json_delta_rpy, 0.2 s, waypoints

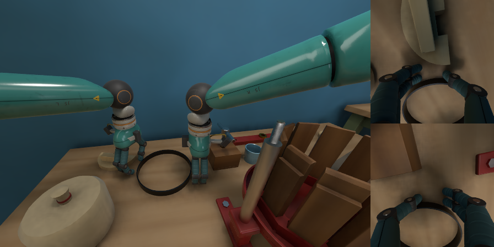R 494 -37 17, 0 0 -100, -100 -4 1, 40, tips 0 -29 145, 12 28 146, -12 28 147. L 530 170 17, 0 0 -100, 93 -37 0, 40, tips 0 29 145, 12 -28 147, -12 -28 147. Base. Head 0 28. Camera 199 0 345, 88 0 -47, 0 -100 0

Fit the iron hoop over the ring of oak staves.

{"right": {"position": {"x": 0.4, "y": 3.6, "z": -0.1}, "thumb": {"thumb_x": 0.0, "thumb_y": 0.0, "thumb_z": -0.1}, "index": {"index_x": 0.0, "index_y": 0.1, "index_z": -0.1}, "middle": {"middle_x": 0.0, "middle_y": -0.6, "middle_z": 0.0}}, "left": {"position": {"x": -0.6, "y": -2.9, "z": 0.0}, "index": {"index_x": 0.0, "index_y": -0.3, "index_z": 0.1}, "middle": {"middle_x": 0.0, "middle_y": -0.2, "middle_z": 0.3}}, "base": {"forward": -0.1, "left": 0.0, "turn_left": 0.0}}
